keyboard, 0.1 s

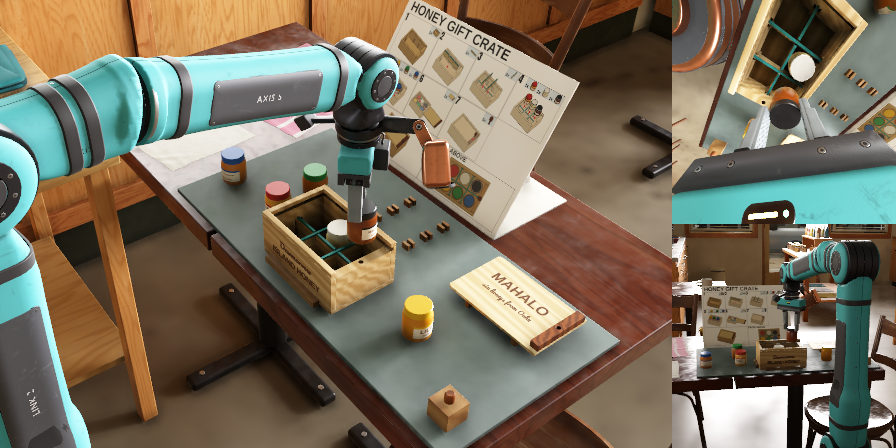R 38 776 1005, 0 100 -1, 15 1 99, 42. Camera 934, 0 63 78, 100 -1 0

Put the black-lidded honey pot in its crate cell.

> f13 x10
